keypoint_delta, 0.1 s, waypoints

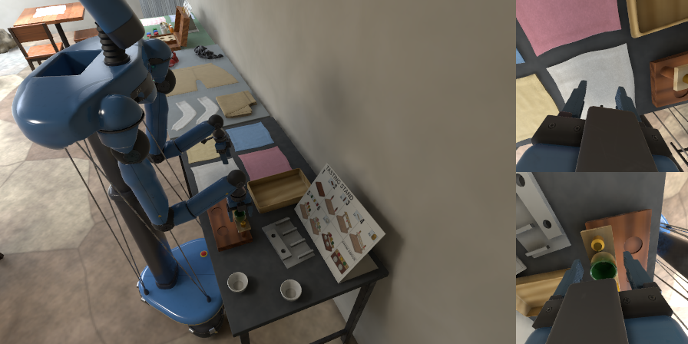R -111 1061 863, 0 100 0, -95 0 -31, 76. L -199 1052 1245, 14 99 -4, -13 -2 -99, 55. Base. Camera 2015, -2 68 73, 100 3 0

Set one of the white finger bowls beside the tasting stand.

R502495496499501501499500501 L500500500501500500501500500 B500500500
